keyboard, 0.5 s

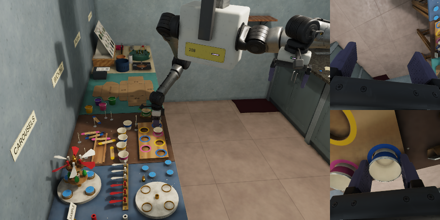R -27 952 1397, 0 100 0, 6 0 100, 52. L 432 373 824, 0 100 0, -88 0 47, 94. Base. Camera 1000, 1 53 85, 100 -3 0

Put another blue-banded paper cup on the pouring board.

R> r11 z16
